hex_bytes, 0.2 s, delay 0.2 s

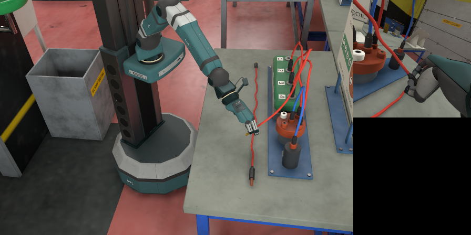R 204 944 944, 36 92 -17, 24 -26 -93, 2, tips 18 34 106, 19 58 107, 7 45 63. Base. Camera 1029, -5 67 74, 100 8 0

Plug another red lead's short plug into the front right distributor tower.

8AD8087C976896C8E6FFF800800800800800800800800800800800800
